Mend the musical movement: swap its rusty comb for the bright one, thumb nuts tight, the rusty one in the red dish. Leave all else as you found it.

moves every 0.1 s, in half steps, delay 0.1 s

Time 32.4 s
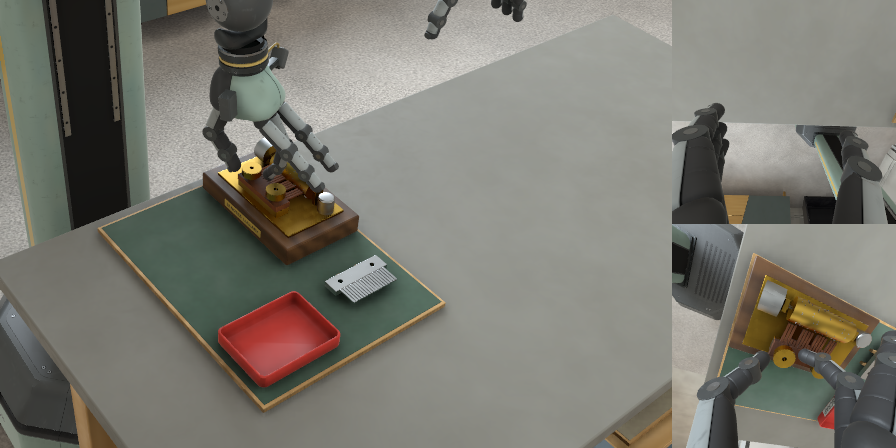C540 R490686497509599495589490456032t500474645i523602629m500524647r477602629e432591453 L565661561500600499419500441126t500576645i523426647m500426647r477426647e555566631

hold
hold
R498500500500494500500t500501500m500498500
R498500500500486500500t500505500m500495500
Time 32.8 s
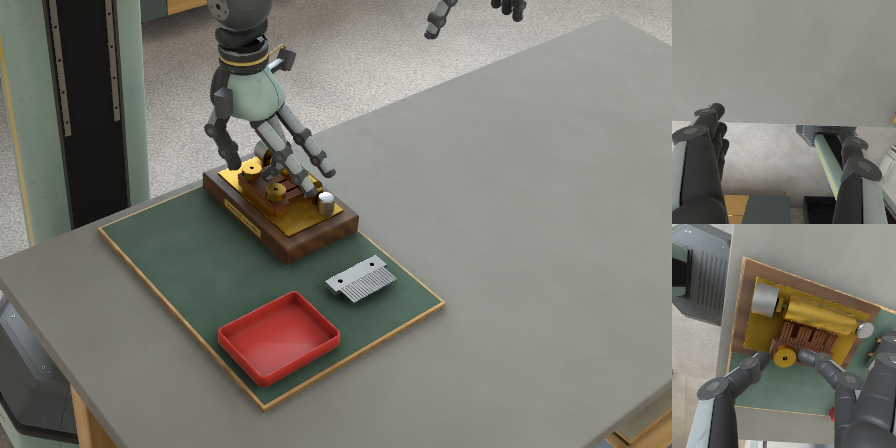C540 R489686497509599495587490452032t500474645i523602629m500524647r477602629e433590453 L565661561500600499419500441126t500576645i523426647m500426647r477426647e555565631

R498498500500482500500m500495500
R498498499500472498500t500505500m500495500
R496498499501438498500t500505500m500495500
R496498499502402500500t500502500m500496499e482484492
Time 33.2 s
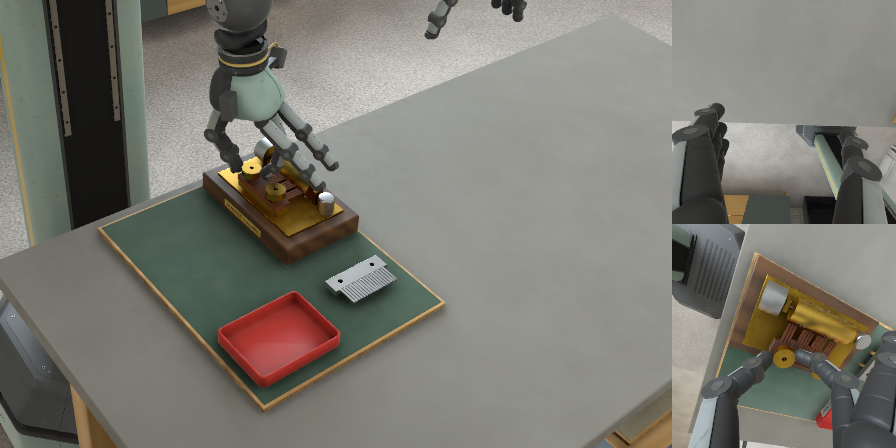C540 R490686497510599496595489470022t500479645i523602629m500519647r477602629e432590453 L565661561500600499419500441126t500576645i523426647m500426647r477426647e555565631

R498498500500386502500t500505498i500497503m500491496r500497503
R498498500500384502500t500508497i500494505m500485494r500494505
R498498500499382502500i500494505m500485494r500494505e506478509
R498496500499382502500t500509497i500494505m500485495r500494505
